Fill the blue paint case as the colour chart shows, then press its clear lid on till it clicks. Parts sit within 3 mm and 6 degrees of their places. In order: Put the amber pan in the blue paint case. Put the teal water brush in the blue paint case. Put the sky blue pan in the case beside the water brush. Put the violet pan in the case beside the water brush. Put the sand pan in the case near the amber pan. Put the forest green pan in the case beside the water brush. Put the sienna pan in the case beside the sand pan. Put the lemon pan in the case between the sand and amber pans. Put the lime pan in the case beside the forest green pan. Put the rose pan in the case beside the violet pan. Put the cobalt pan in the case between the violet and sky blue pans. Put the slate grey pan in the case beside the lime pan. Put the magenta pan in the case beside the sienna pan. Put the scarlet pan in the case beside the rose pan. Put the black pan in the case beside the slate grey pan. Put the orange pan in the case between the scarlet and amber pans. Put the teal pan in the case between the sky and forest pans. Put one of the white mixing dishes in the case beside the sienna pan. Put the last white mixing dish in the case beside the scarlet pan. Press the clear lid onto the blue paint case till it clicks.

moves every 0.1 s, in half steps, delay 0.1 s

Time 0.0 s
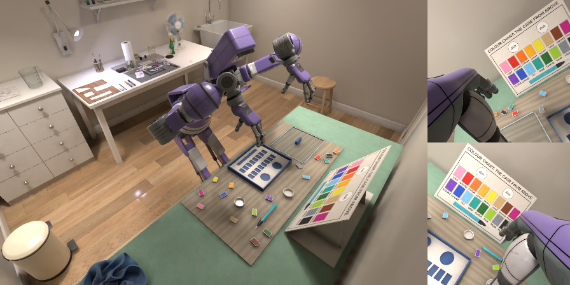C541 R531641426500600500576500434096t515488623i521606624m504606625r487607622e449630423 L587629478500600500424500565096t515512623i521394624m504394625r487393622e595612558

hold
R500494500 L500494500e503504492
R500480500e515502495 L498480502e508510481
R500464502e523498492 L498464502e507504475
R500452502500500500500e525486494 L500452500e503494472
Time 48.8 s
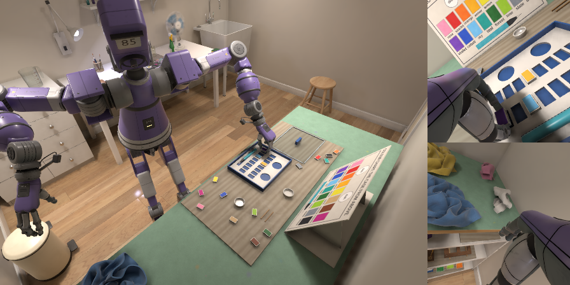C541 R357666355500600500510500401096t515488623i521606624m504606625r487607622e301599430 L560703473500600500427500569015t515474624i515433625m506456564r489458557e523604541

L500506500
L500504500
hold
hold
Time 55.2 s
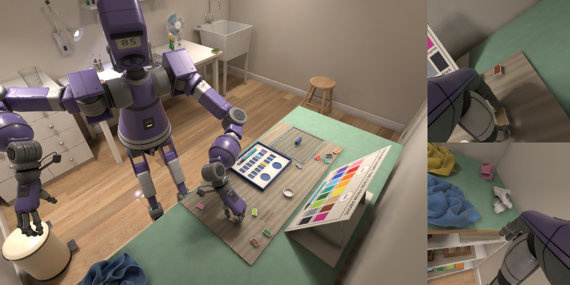C541 R357666355500600500510500401096t515488623i521606624m504606625r487607622e301599430 L514706375499600500419500559014t515475624i515434625m507457572r490460564e519649461

L507460513500502500500m500500497r500500497
L512454525t501492499m500500497
L524460547500504500500m500500497r500500497
L534474566500504500500
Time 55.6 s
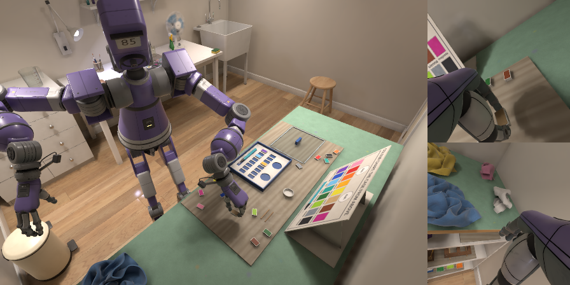C541 R357666355500600500510500401096t515488623i521606624m504606625r487607622e301599430 L516698378500600500420500560014t515474624i515434625m507457569r490460560e522645464

L544488583500504500500m500500497r500499498e542478587
L547496593502504500500e539472598
L552500602502506500500e534470608
L552502602m500499498r499499499e525466611
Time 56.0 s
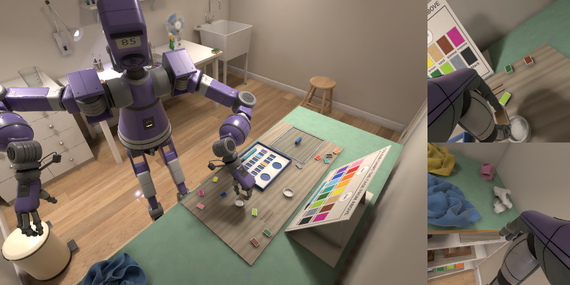C541 R357666355500600500510500401096t515488623i521606624m504606625r487607622e301599430 L525695397500600500422500563014t515474624i515434626m507457566r490459558e531641481

L550502599500504502500
L552498602500504502500
L552500602502504500500
L551500597502504500500
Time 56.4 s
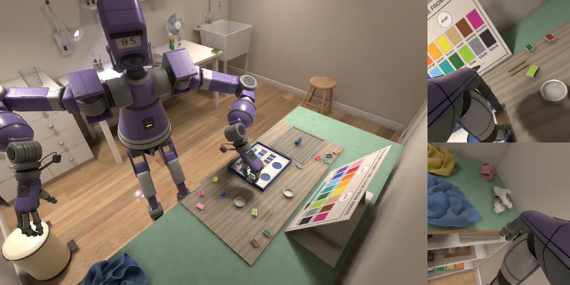C541 R357666355500600500510500401096t515488623i521606624m504606625r487607622e301599430 L537695419500600499424500565015t515474624i515434626m507456564r489458557e534632506

L546506589500504500500
L537514574500506500500
L529524555
L519530536502502502500
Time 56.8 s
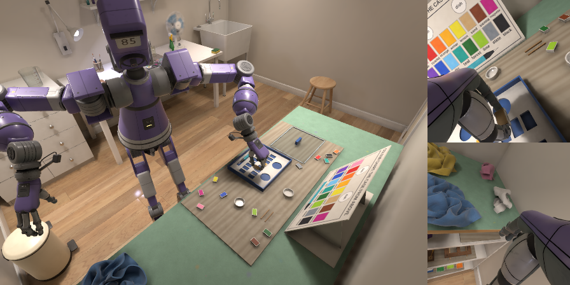C541 R357666355500600500510500401096t515488623i521606624m504606625r487607622e301599430 L545697437500600500427500568015t515474624i515434626m507456564r489458557e532622524

L509530515
L504524504
L500514500
hold
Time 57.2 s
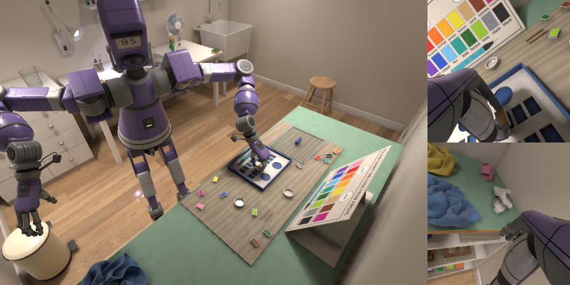C541 R357666355500600500510500401096t515488623i521606624m504606625r487607622e301599430 L547703441499600500427499569015t515474624i515434626m507456564r489458557e531621525

hold
hold
L500504498
L500508498500498500500
L500508500
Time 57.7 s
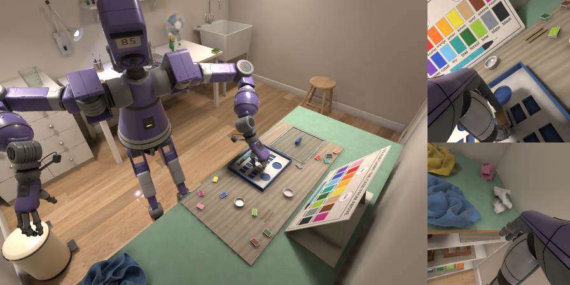C541 R357666355500600500510500401096t515488623i521606624m504606625r487607622e301599430 L547704440499600500427499568015t515474624i515434626m507456564r489458557e531622525

L502506500
L500504500
hold
hold
hold
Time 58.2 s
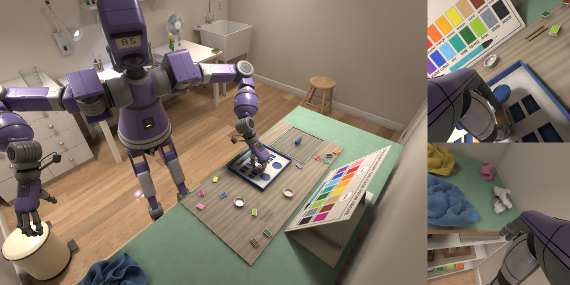C541 R357666355500600500510500401096t515488623i521606624m504606625r487607622e301599430 L547705440499600500427499568015t515474624i515433626m507456564r489458557e531622525

Lt500496499i500503499
Lt500501500i500501500
Li500499500
Lt500502500i500498500
Lt500502500i500497500
Lt500503500i500497500
Li500496500
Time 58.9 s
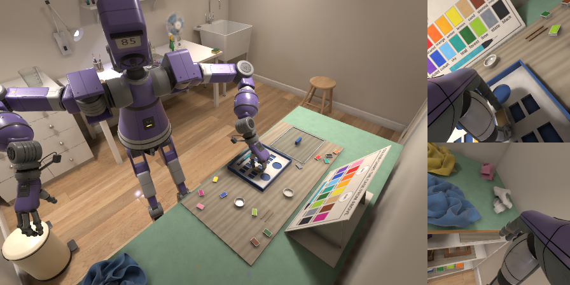C541 R357666355500600500510500401096t515488623i521606624m504606625r487607622e301599430 L547705440499600500427499568019t515477624i515431625m507456564r489458557e531622525

Li500496500
hold
Li500499500
L500496500i500501500
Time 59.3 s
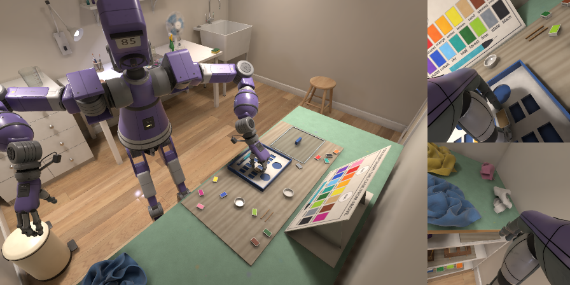C541 R357666355500600500510500401096t515488623i521606624m504606625r487607622e301599430 L547705440499600500427499568022t515479625i515427625m507456564r489458557e531622525

L500486500i500501500
L501476494m500501503r500501503
L500470482t500499500m500500506r500501505
L500470464r500501506
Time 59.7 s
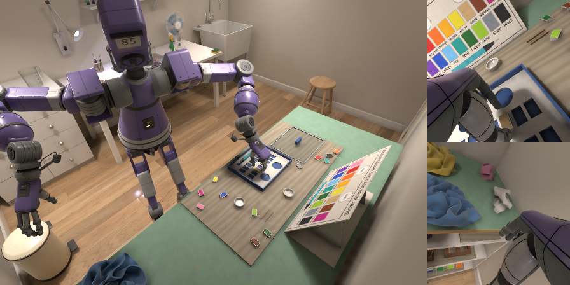C541 R357666355500600500510500401096t515488623i521606624m504606625r487607622e301599430 L547701439499600500427499568022t515479625i515428625m507456565r489459559e531621525

L498476441500502500500m500500506r501501505
L498486421m499500505r501501504
L497494403m499500502e514540421
L496500397500502498500m500500502
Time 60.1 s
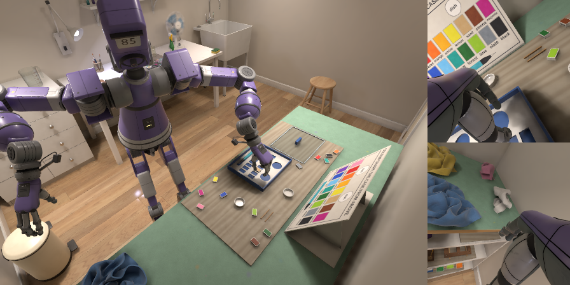C541 R357666355500600500510500401096t515488623i521606624m504606625r487607622e301599430 L547697426499600500427499569021t515478625i515428625m506456573r490460565e533626517

L496498393
L496498395498502500500
L496500397498502500500
L496500395
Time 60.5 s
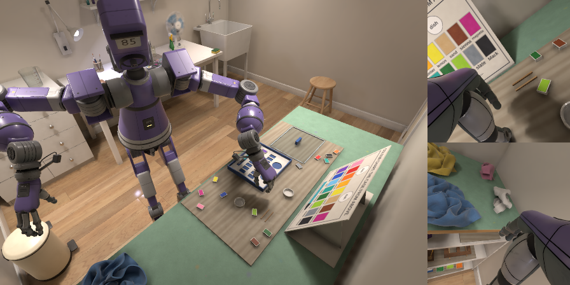C541 R357666355500600500510500401096t515488623i521606624m504606625r487607622e301599430 L546697403499600500428499570021t515478625i515428625m507456574r490460566e534635497

L496500395498502498500e480514400
L496500397
L498498397498502498500
L497502403
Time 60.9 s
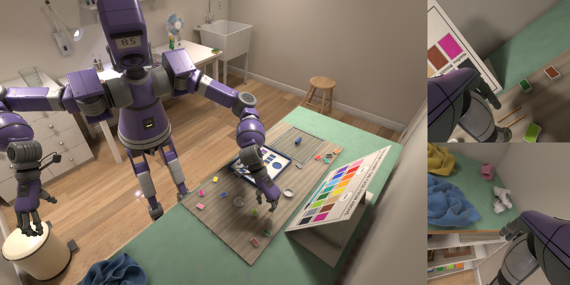C541 R357666355500600500510500401096t515488623i521606624m504606625r487607622e301599430 L546697380499600500429499571021t515478625i515428625m507456574r490460566e530638475

L496504413500502498500
L499508434498504498500
L500512456
L502514476
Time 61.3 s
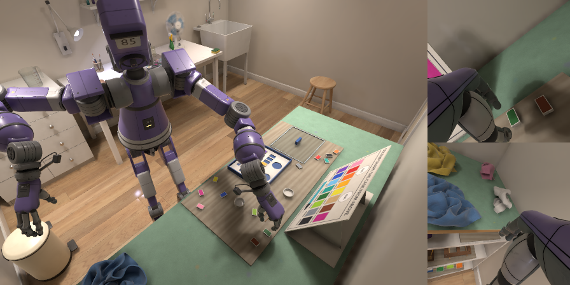C541 R357666354500600500510500401096t515488623i521606624m504606625r487607622e301599430 L545698362500600500431500572021t515478625i515428625m507456574r490460566e520639454

L501512490
L500508498500500500500
hold
hold
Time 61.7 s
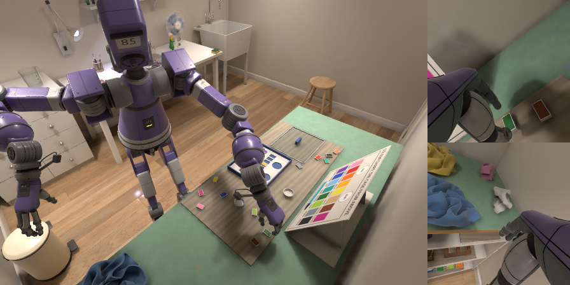C541 R357666355500600500510500401096t515488623i521606624m504606625r487607622e301599430 L545700361500600500431500572021t515478625i515428625m507456574r490460566e518640453

L502518500
L504534500500498500500
L502534500
L500524500
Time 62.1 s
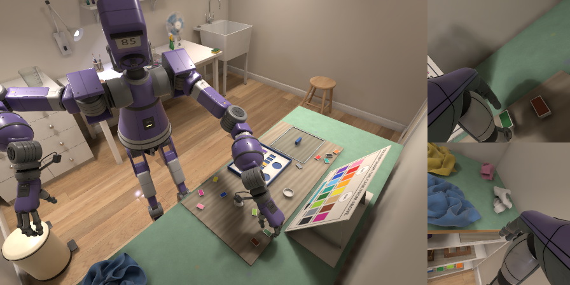C541 R357666355500600500510500401096t515488623i521606624m504606625r487607622e301599430 L546704361500600500430500572021t515478625i515428625m507456574r490460566e517641452

L500514502
hold
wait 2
Lt500495500i500505500
hold
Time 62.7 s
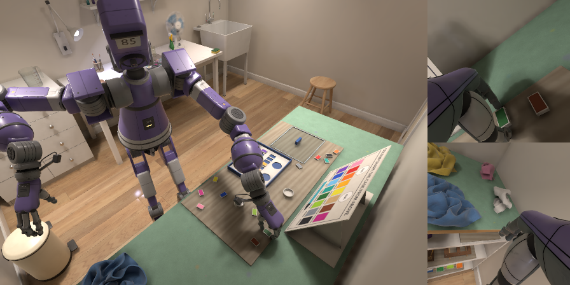C541 R357666355500600500510500401096t515488623i521606624m504606625r487607622e301599430 L546707361500600500430500572021t515478625i515428625m507456574r490460566e516642451

Lt500495500i500505500
Lt500498500
Lt500496499i500505499
Lt501493498i501508498m500500497r500500497
L500494500
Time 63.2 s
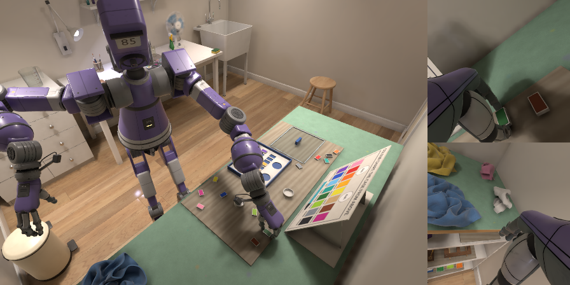C541 R357666355500600500510500401096t515488623i521606624m504606625r487607622e301599430 L546707361500600500430500572015t515474625i515432626m507456574r490460566e516642451

L500480500t500492498i501508498m500500497
L499466506m500500497r500500497e521482514
L500456520m500500497
L498458540500500500500m500500497r500500497
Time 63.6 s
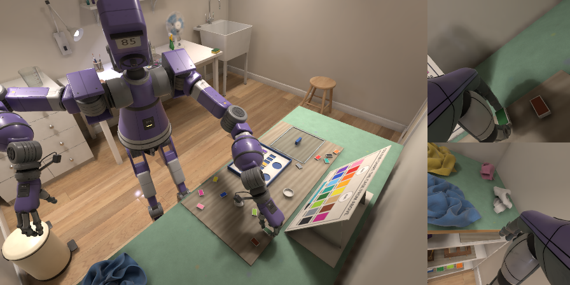C541 R357666354500600500510500401096t515488623i521606624m504606625r487607622e301599430 L546703361500600500430500572014t515474624i515433625m507456570r490460562e518640453

L498464560t501492499m500500497r500499497
L498480582
L499492596500498502500m500500497
L499500608m500499498r499499499
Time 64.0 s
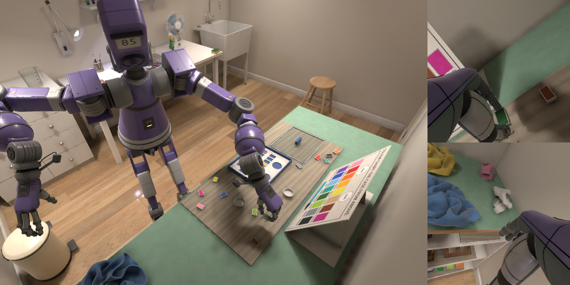C541 R357666355500600500510500401096t515488623i521606624m504606625r487607622e301599430 L545695373501600499430501572014t515474624i515433625m507456567r490459559e527639467

L497502608502498500500e530484601
L497502608
L498502606
L497504610502498502500
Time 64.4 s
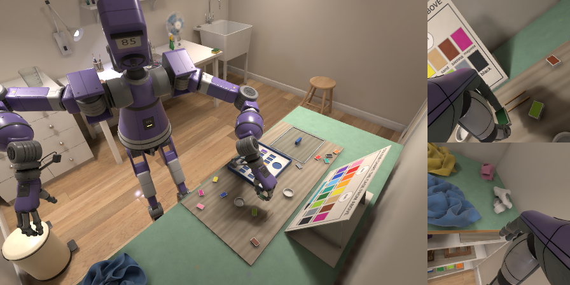C541 R357666355500600500510500401096t515488623i521606624m504606625r487607622e301599430 L544695396501600499429501571014t515474625i515433625m507455565r489458558e534636489

L497502608
L497502608
L497500608
L497500608
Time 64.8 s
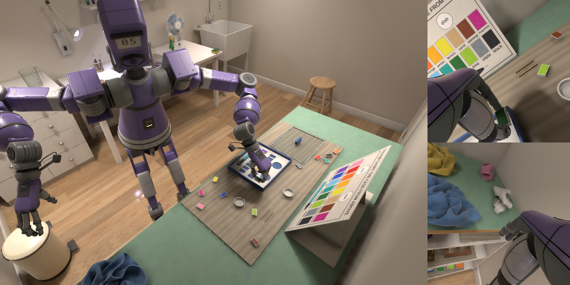C541 R357666355500600500511500401096t515488623i521606624m504606625r487607622e301599430 L544695420501600499428501570015t515474625i515433625m507455565r489458558e534629511

L497500608502498502500
L498504600
L499510590
L497520570
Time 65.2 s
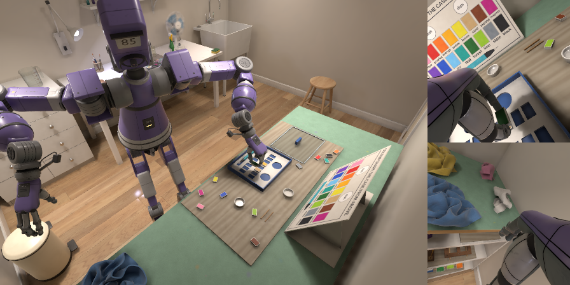C541 R357666355500600500510500401096t515488623i521606624m504606625r487607622e301599430 L543695443500600500428500569015t515474625i515433625m507455565r489458558e530617529

L499528548500498500500
L499532528
L501528510
L500518502
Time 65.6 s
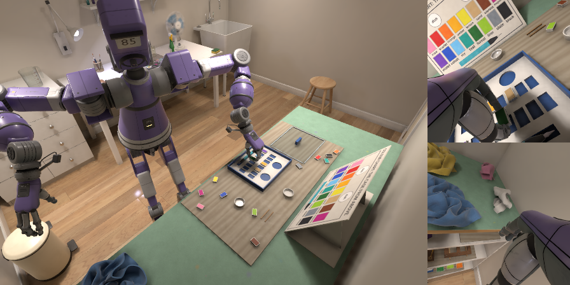C541 R357666355500600500510500401096t515488623i521606624m504606625r487607622e301599430 L542701454500600500427500569015t515474625i515433625m507455565r489458558e528611535

hold
L500502500
hold
hold
L500504500
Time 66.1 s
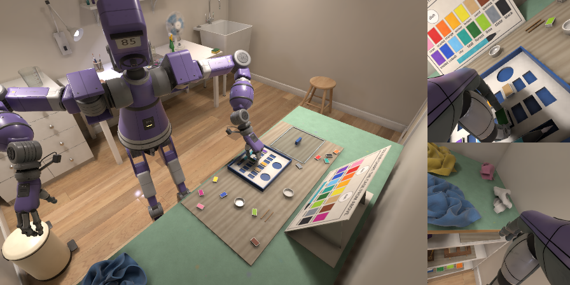C541 R357666355500600500510500401096t515488623i521606624m504606625r487607622e301599430 L542703454500600500427500569015t515474625i515433625m507455565r489458558e528612534

L500508498
L500510498
L500506500
hold
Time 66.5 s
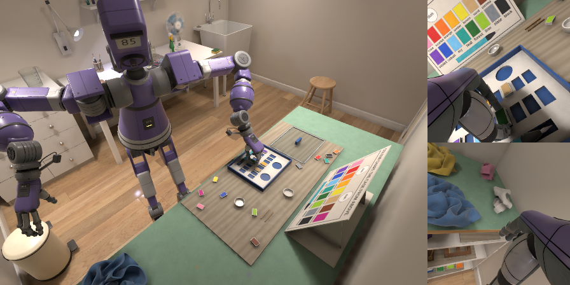C541 R357666355500600500510500401096t515488623i521606624m504606625r487607622e301599430 L542705454500600500427500568015t515474625i515433625m507455565r489458558e528613533

L500502500
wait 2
Lt500496499i500504499
Lt500501500i500501500
Li500499500
Lt500502500i500498500
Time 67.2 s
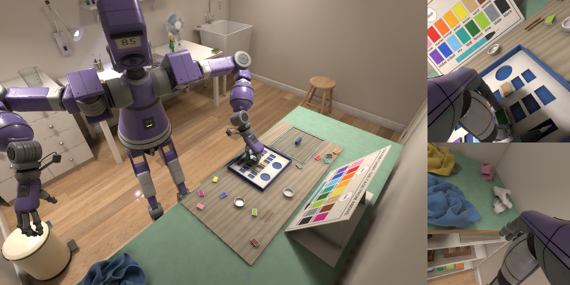C541 R357666355500600500510500401096t515488623i521606624m504606625r487607622e301599430 L542705454500600500427500569015t515474625i515432625m507455565r489458558e528614533

Lt500503500i500498500
Lt500504500i500497500
Lt500505500i500496500
Lt500505500
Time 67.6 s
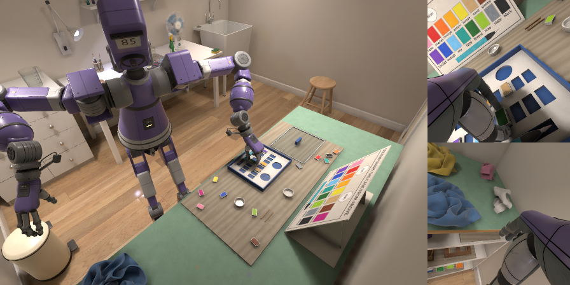C541 R357666355500600500510500401096t515488623i521606624m504606625r487607622e301599430 L543705454500600500427500569018t515476624i515431625m507455565r489458558e528614533

Li500497500
Lt500503500
L500496500
L500486500
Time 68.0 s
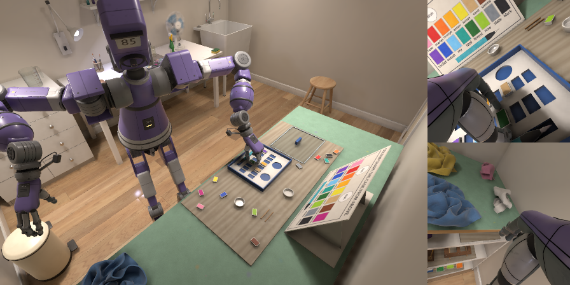C541 R357666355500600500510500401096t515488623i521606624m504606625r487607622e301599430 L542705454500600500427500569023t515479624i515428625m507455565r489458558e528614533

L499476494t501497500i501502500m499501509r501501508
L498468482500502500500t501492499i501507499m499501507r501501506
L498468462t500497500i500502500m500501508r500501507
L494476441500502500500t500501500i500499500m500500502
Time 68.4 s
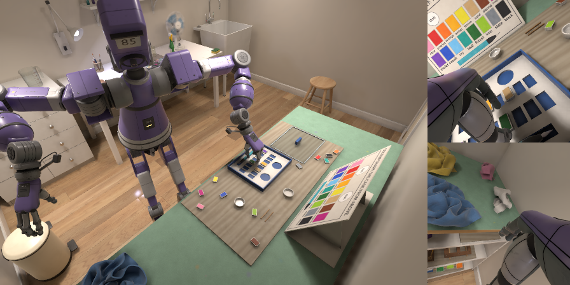C541 R357666355500600500510500401096t515488623i521606624m504606625r487607622e301599430 L542700453500600500428500569020t515478624i515429625m506457571r490460563e528612534

L492486423500504500500m500500502
L491494407500504500500
L490498397500504500500e522558420
L490500397m500500501
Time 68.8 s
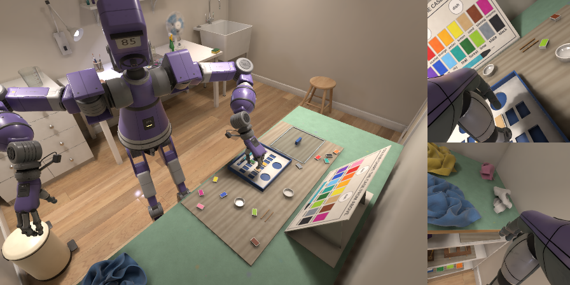C541 R357666355500600500510500401096t515488623i521606624m504606625r487607622e301599430 L541697437500600500429500571021t515478624i516428625m506457574r490460566e532622525

L488498396500502500500
L486500396500504500500
L488500394
L490500397498502498500
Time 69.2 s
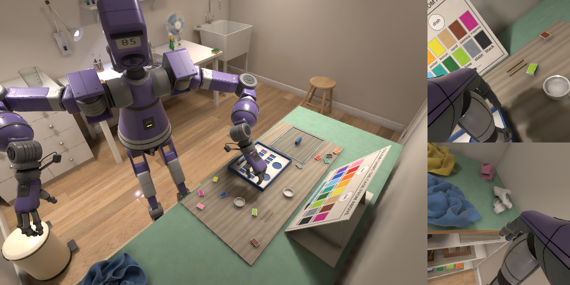C541 R357666355500600500510500401096t515488623i521606624m504606625r487607622e301599430 L538697414499600500431499572021t515479624i516428625m506457574r490460566e534633505

L490500397498504498500
L488498394e484516402
L488500396500504500500
L488500394
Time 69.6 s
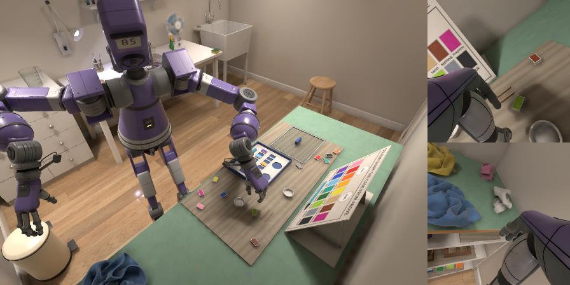C541 R357666355500600500510500401096t515488623i521606624m504606625r487607622e301599430 L536697391500600500433500574021t515479624i516428625m506457574r490460566e532639484

L490500399498502498500
L490500399498504498500
L491500405
L492502417498502500500
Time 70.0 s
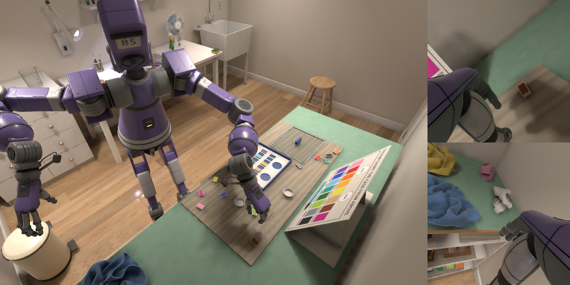C541 R357666355500600500510500401096t515488623i521606624m504606625r487607622e301599430 L534697368500600501435499576021t515479624i516428625m506457574r490460566e524640462

L493508433498504500500
L496512455
L499514474
L501512490
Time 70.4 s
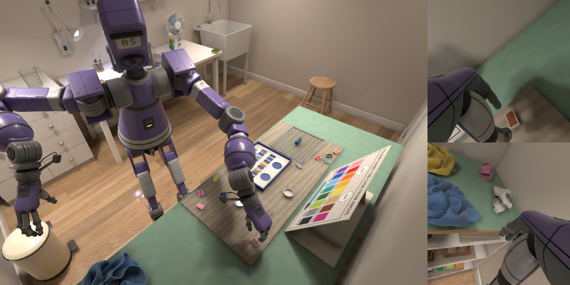C541 R357666354500600500510500401096t515488623i521606624m504606625r487607622e301599430 L532698353499600501437499577021t515479624i516428625m506457574r490460566e514640447

L502508498
L502506502
hold
hold
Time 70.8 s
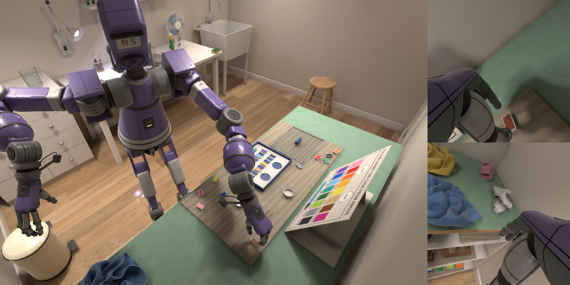C541 R357666355500600500510500401096t515488623i521606624m504606625r487607622e301599430 L532700352500600500436500577021t515479624i516428625m506457574r490460566e512640446

hold
L500516500
L500530500
L500532500
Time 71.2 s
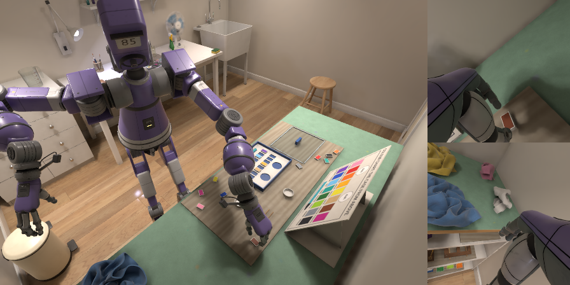C541 R357666355500600500510500401096t515488623i521606624m504606625r487607622e301599430 L532703352500600500436500577021t515479624i516428625m506457574r490460566e511642445

L502524500
L500514500
hold
hold
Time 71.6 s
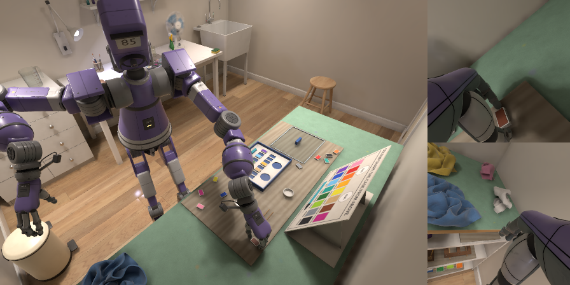C541 R357666355500600500510500401096t515488623i521606624m504606625r487607622e301599430 L533707352500600500437500577021t515479624i516428625m506457574r490460566e510643445

Lt500498500i500501500
Lt500492500i500507500
Lt500499500i500501500
Lt500495499i500505499m500500498r500500499
Lt500499500i500501500m500499500r501500500
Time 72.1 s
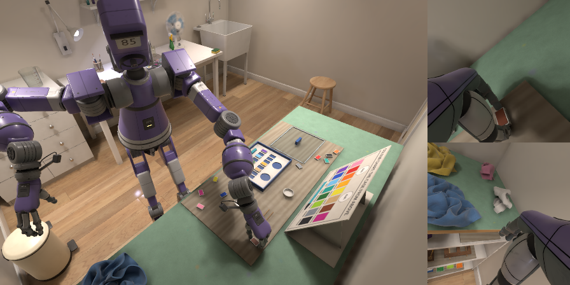C541 R357666355500600500510500401096t515488623i521606624m504606625r487607622e301599430 L533707352500600500437500577016t515475624i516431625m506457574r490460566e510643445

Lt500494499i500506499m500500498r500500498
L500498500t500494499i500506499m500500497r500500497
L500486498i500507499e508488501
L500472500t501494499m500500497r500500497e514484505
